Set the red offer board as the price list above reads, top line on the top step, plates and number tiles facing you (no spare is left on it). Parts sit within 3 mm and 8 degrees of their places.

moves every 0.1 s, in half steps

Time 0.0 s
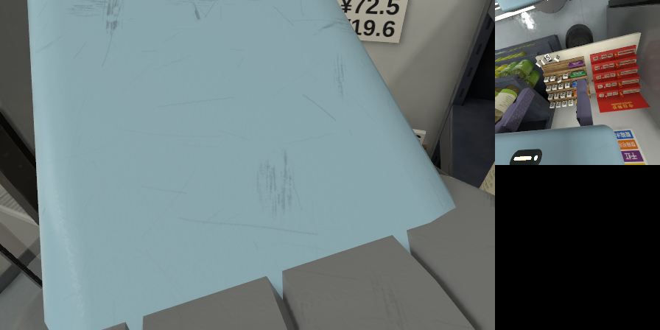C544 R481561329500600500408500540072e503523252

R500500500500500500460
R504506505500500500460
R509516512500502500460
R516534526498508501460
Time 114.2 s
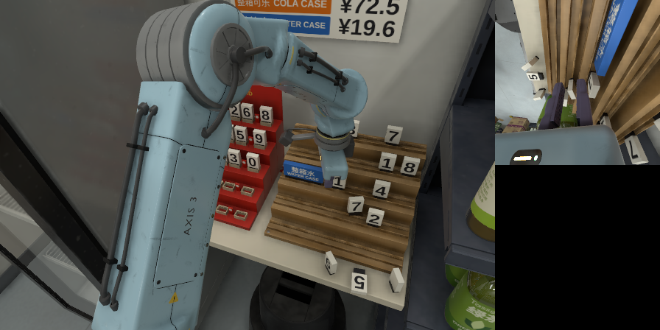C544 R534635374496600496503504600020e488538329

R574516470500494494500
R551522481
R526524490
R513524495
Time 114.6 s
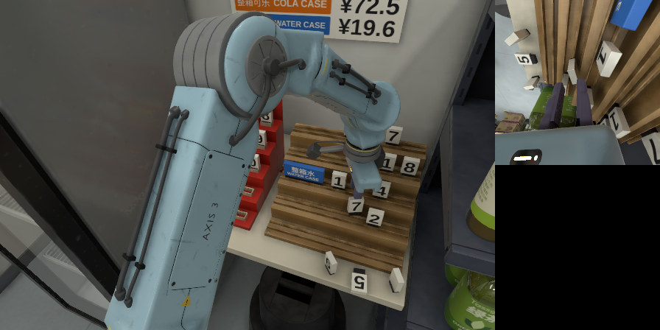C544 R546639369498600496500504600020e495541329

R504516499
hold
R500502500
hold
hold
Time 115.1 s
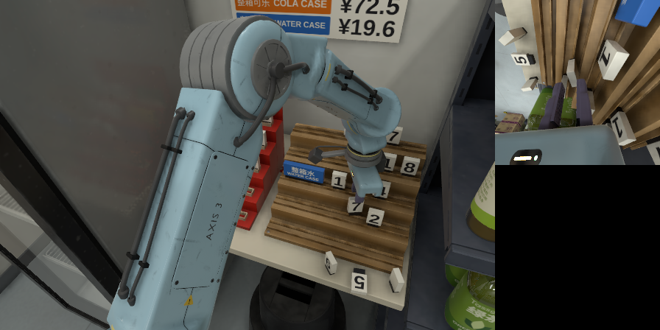C544 R547641369499600496501504600020e496542330

R500508500
R500518500500498500500
R500528500
R499532498
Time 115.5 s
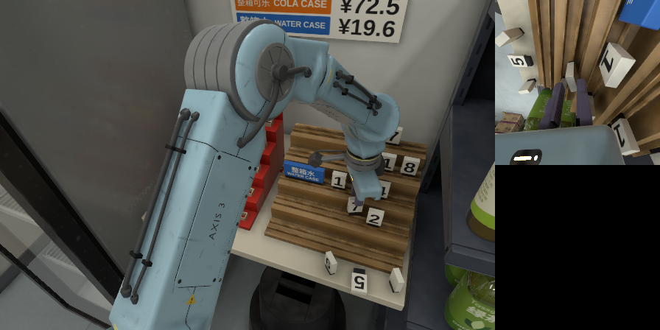C544 R547645369499600496500504600020e497544331

R500526496
R500516496500500500487
R499506498
hold
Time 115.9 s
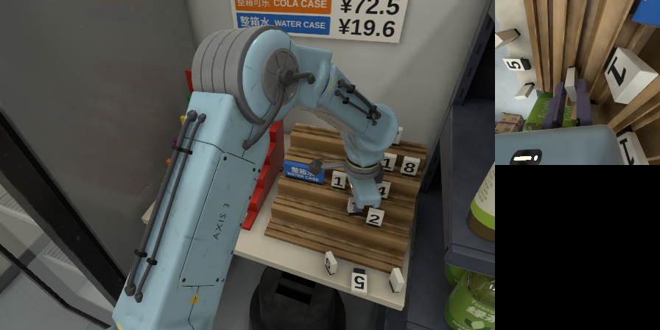C544 R547649368499600496500504600013e498546332

R500500500
hold
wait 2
R500498500
R500496500
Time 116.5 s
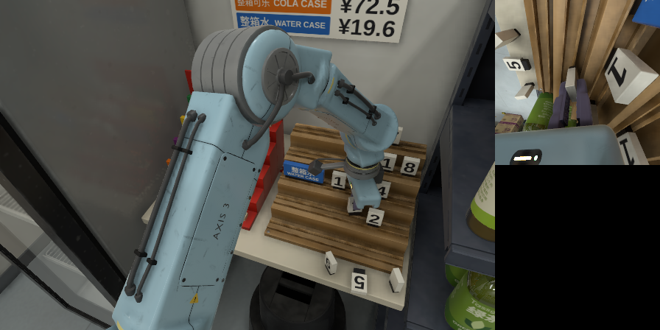C544 R547649368499600496500504600011e498546332

R500488500
R498480501
R494466502
R487458505
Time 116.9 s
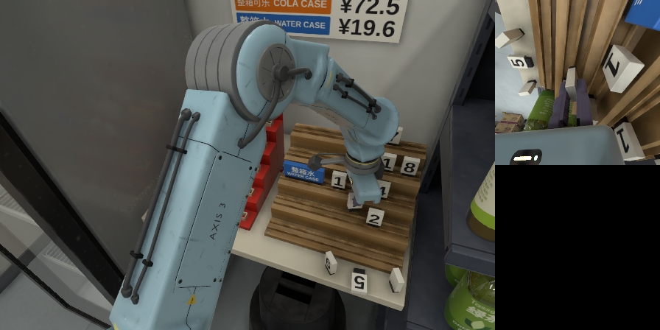C544 R546644368499600496500504600011e496543331

R467456510500502500500
R446462516500506500500
R420472526500510500500
R400484531500514500500
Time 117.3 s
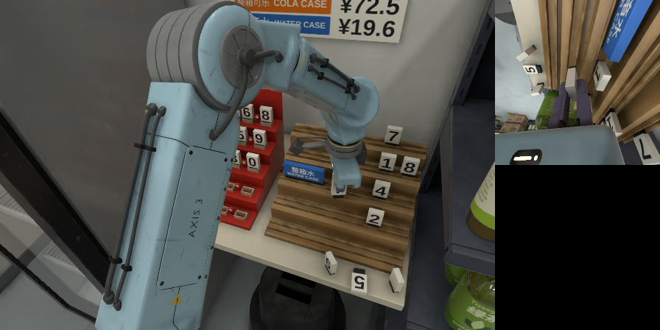C544 R535636372499600496504504600011e487537329

R391492534502518499500
R387496536502520499500
R388502538502518499500
R388506542502518499500
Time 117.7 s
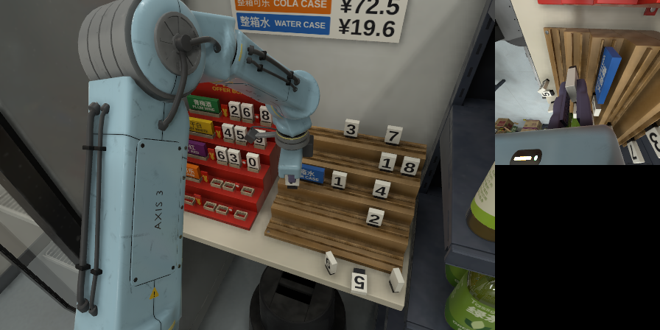C544 R510635380499600497518503598011e471535330

R391510545502518499500
R392514547502518499500e426516519
R394520548502518499500
R394522548502518499500
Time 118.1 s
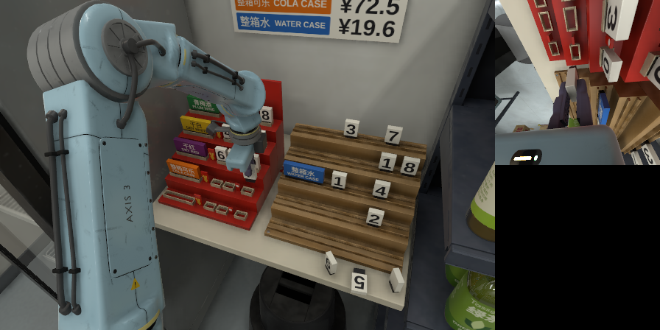C544 R486638390500600499532501595011e455538334

R407522543502514499500
R420522538500510500500
R440522529500506500500
R459520517
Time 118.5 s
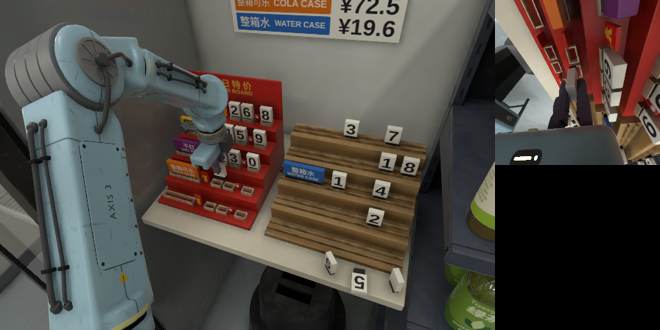C544 R468643399501600499540501592011e444544338

R480518510
R491518505
R496512501
hold
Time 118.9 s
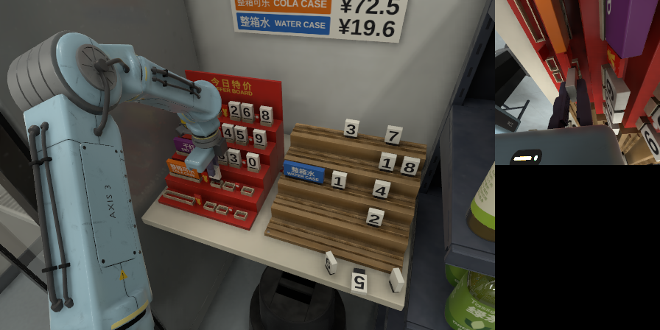C544 R465647400501600499540501592011e442546340

hold
hold
R500506500
R501510502
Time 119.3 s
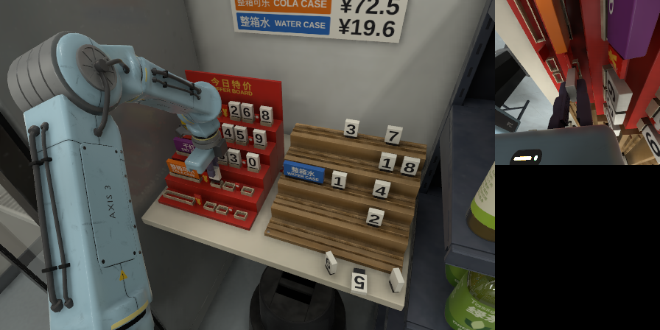C544 R465647400500600499540501592011e442546340

R501514502
R502514499
R501514497
R500512500
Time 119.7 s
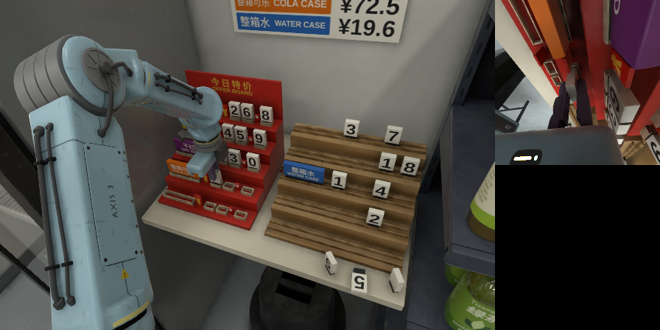C544 R465651400500600499540501592011e443548341

hold
R500502500
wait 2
R500502500500500500510
R500502500500500500509
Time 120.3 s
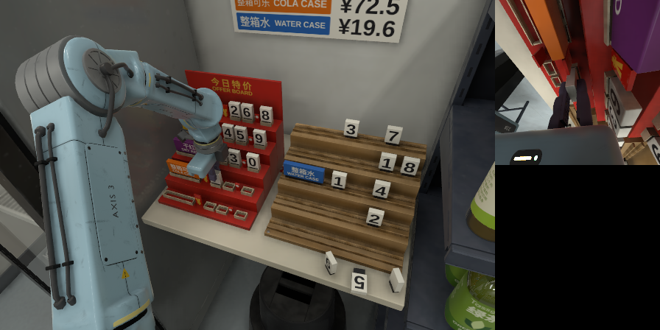C544 R465651400500600499540501592011e443548342

hold
hold
R500496500
R501492502
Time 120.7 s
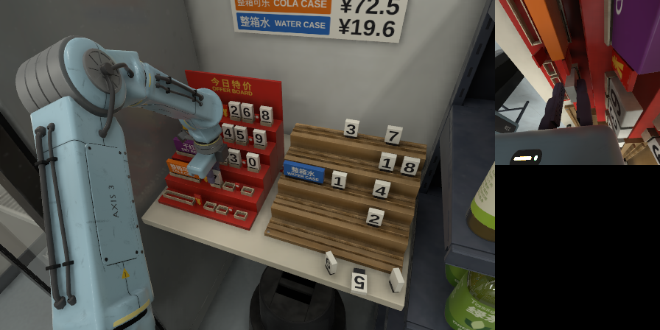C544 R465651400500600499540501592020e443548342

R501484502
R501474502
R504462499
R513454495
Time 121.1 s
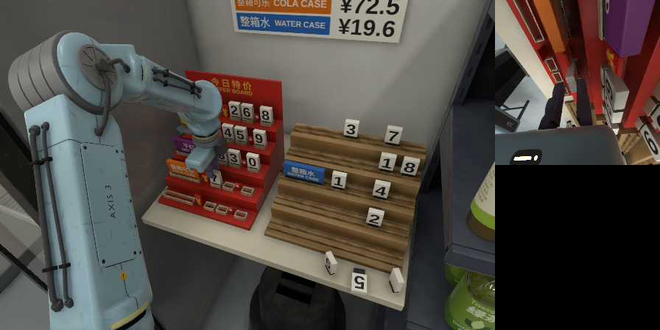C544 R466645400500600499540501592020e443545339

R531454486
R554464478
R579478466
R599492457
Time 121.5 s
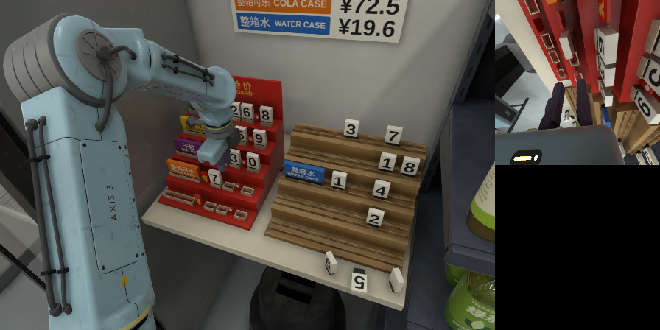C544 R477637395500600499540500592020e449539335

R612500452
R617502452
R616504450
R617506448
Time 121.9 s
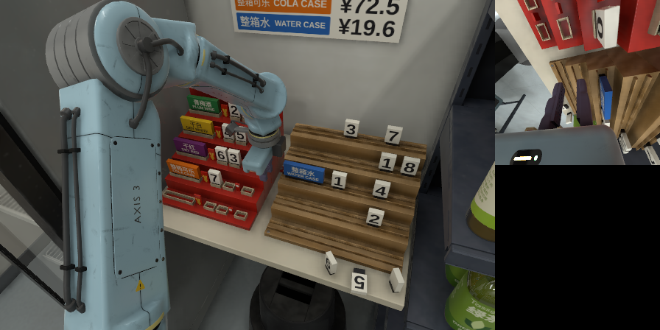C544 R503638384500600499540501592020e464537333

R614504451
R618504450
R618506450
R616506450
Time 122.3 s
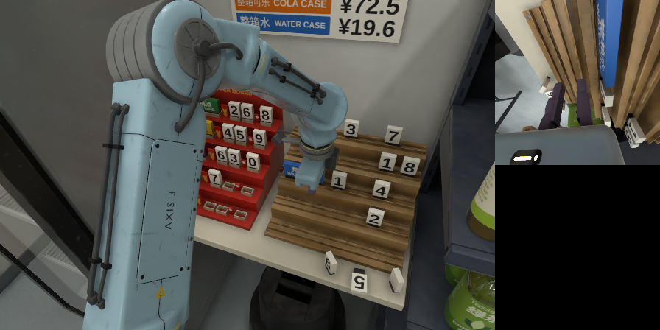C544 R528639373500600499540501592020e480538331

R612506452
R605506454
R583508465
R557508476
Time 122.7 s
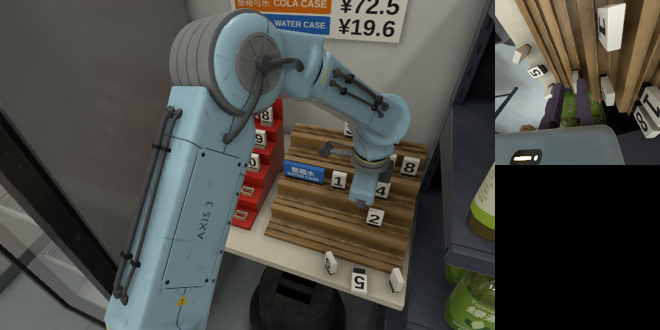C544 R551640364500600499540501592020e494541329

R539510483
R522516490
R511514496
hold
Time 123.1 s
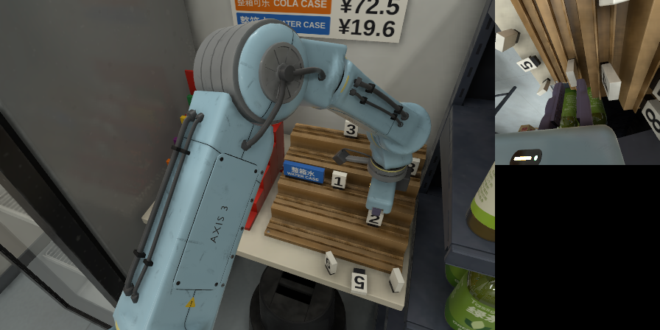C544 R556643361500600499540501592020e499544329

hold
hold
R500510500
R500520500
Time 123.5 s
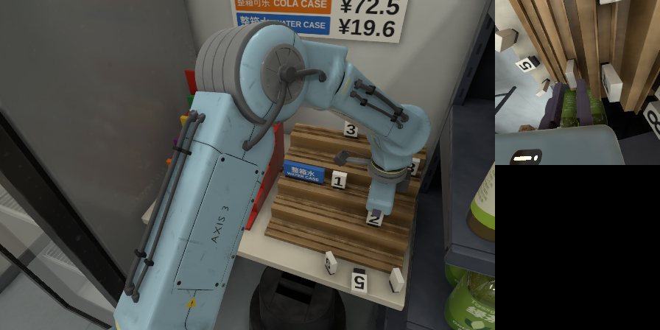C544 R557645361500600499540501592020e499544330

R500528500
R499530498
R499526496
R499516496500500500487
